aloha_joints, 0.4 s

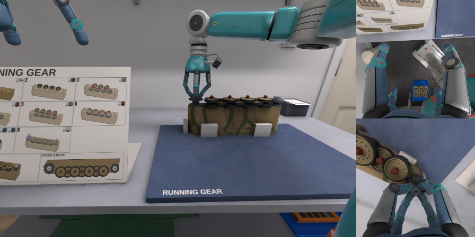R joints 55 74 -44 85 -93 96 166, 485 -469 970, 0 1 -100, 82 57 1, 16, tips 0 -14 123, 15 0 122, 0 15 123, -15 0 123. L joints 110 19 -71 75 -73 96 -10, 416 -52 1112, 0 0 -100, 0 -100 0, 126, tips 0 73 123, 73 0 123, 0 -73 123, -73 0 123. Torso joints 446. Base. Head -43 21. Camera 145 -64 1078, 68 -64 -36, -68 -73 0
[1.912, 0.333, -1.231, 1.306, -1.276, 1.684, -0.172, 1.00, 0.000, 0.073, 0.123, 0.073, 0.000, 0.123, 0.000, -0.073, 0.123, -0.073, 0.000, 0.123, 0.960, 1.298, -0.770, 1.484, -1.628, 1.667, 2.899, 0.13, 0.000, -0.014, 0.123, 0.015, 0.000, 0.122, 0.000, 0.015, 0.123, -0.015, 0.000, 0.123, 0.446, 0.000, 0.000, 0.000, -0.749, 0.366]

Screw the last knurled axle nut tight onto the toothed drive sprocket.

[1.912, 0.333, -1.231, 1.306, -1.276, 1.684, -0.172, 1.00, 0.000, 0.073, 0.123, 0.073, 0.000, 0.123, 0.000, -0.073, 0.123, -0.073, 0.000, 0.123, 0.961, 1.300, -0.769, 1.486, -1.627, 1.668, 2.898, 0.19, 0.000, -0.018, 0.123, 0.019, 0.000, 0.123, 0.000, 0.019, 0.123, -0.019, 0.000, 0.124, 0.446, 0.000, 0.000, 0.000, -0.749, 0.366]
